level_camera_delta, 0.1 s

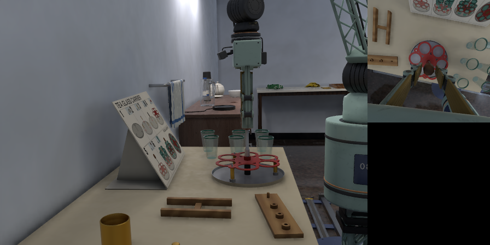R 192 172 1094, 0 100 0, 10 0 100, 49. Camera 358, -1 16 99, 100 4 0

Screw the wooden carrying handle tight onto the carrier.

R500500500500501500483
